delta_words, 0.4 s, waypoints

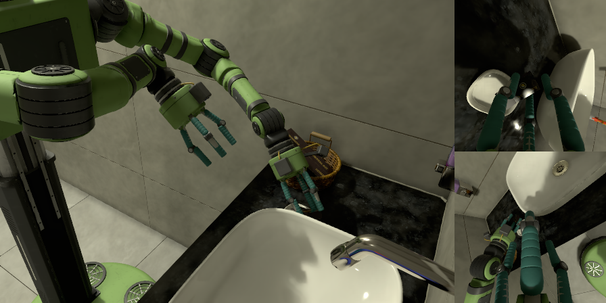R -7 429 631, 66 66 -36, -61 19 -77, 66. L 210 601 648, 44 66 -61, 50 -74 -45, 43. Camera 672, 1 56 83, 100 -2 0

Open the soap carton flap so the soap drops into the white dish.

R right 0 L left 7 up 12 away 6 tipnear 15 cw 2 tipright 12 close 5
